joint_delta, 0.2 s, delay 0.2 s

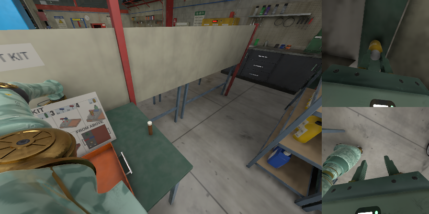R joints 80 78 -60 107 135 -128 50, 422 -436 228, 0 -1 -100, 40 -92 1, 50. L joints 77 99 -106 44 143 -80 -51, 157 805 87, 0 0 -100, 21 98 0, 26. Torso joints 312. Base. Head 40 38. Camera 142 55 560, 60 51 -61, 64 -77 0

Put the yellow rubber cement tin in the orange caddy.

R500501501499501500498500 L499514531517478481520474 B500500500
